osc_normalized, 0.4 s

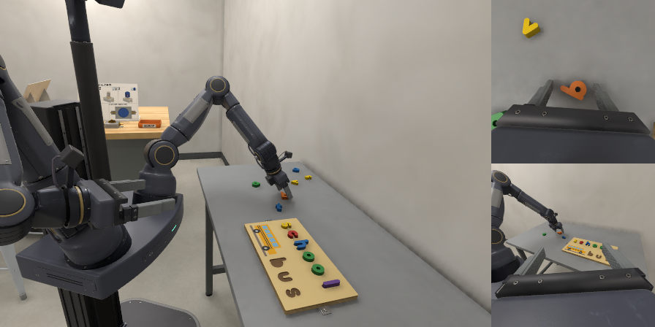R 295 -224 293, 51 84 -18, 86 -52 4, 110. L 514 414 25, 39 30 -87, 61 -79 0, 76. Base. Camera 581 -654 558, -21 91 -36, 97 24 5

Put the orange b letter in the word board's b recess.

[0.000, 0.000, 0.000, 0.000, 0.000, 0.000, -1.00, 0.006, -0.001, -0.009, 0.000, -0.009, 0.007, 0.71, 0.000, 0.000, 0.000]
